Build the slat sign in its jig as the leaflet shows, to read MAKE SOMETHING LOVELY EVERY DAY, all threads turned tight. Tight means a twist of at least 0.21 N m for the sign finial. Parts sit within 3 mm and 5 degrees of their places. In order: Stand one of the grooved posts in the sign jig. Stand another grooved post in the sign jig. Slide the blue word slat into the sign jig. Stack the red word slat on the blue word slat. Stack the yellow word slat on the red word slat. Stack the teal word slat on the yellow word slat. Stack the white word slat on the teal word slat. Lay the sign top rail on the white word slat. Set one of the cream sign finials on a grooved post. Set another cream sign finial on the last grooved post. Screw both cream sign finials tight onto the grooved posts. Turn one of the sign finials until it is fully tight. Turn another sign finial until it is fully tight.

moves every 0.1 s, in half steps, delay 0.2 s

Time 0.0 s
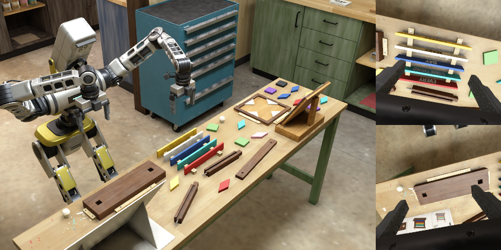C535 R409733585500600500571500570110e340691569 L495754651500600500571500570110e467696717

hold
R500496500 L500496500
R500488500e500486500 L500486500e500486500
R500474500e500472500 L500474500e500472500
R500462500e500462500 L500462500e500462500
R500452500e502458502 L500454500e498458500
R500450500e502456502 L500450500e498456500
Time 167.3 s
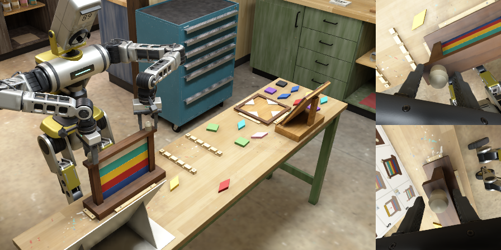C535 R412745547500600500438500579050e342673538 L460745597500600500401500485050e487694664

hold
R500478500 L500478500e498484500
R498454500 L500456502e496472500
R494436497 L501436506e496464504
R487430492 L506430515
R466440480 L518440536
R445456470 L525456559
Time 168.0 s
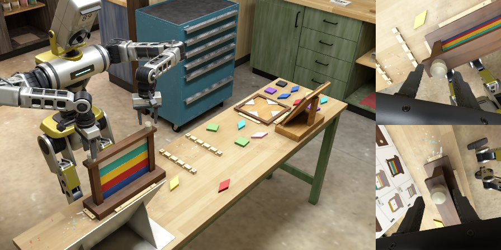C535 R411737547500600500438500579050e340670540 L460737598500600500401500485050e486689665

R432468462 L530466572
R428472460 L532472576
R440480465e443514508 L527478563
R459486475 L519486544
R479492488 L510494521
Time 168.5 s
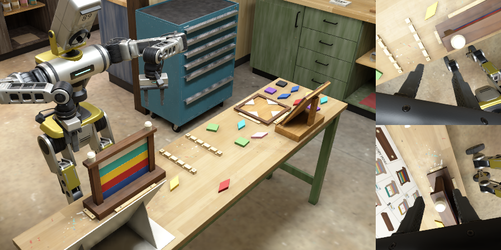C535 R396724538500600500438500579050e324672541 L467725613500600499401500485050e489686680

L503498506
hold
hold
hold
hold
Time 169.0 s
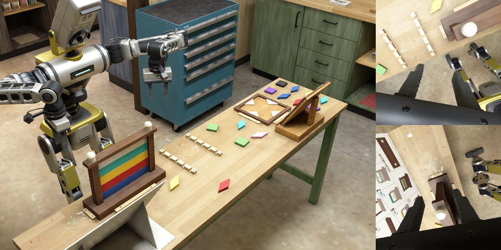C535 R391722535500600500438500579050e319673542 L470722619500600500401500485050e490686686

hold
hold
hold
hold
hold
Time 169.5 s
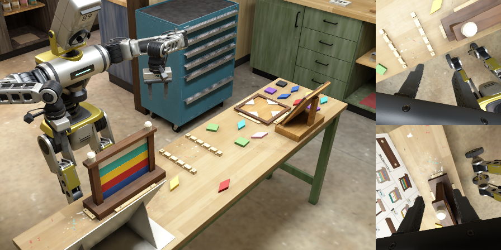C535 R391722535500600500438500579050e319673542 L470723619500600500401500485050e490686686

hold
hold
hold
hold
hold
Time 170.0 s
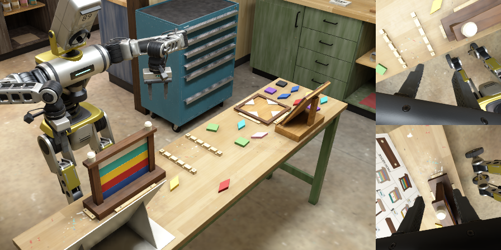C535 R391722535500600500438500579050e319673542 L470723619500600500401500485050e490686686

done
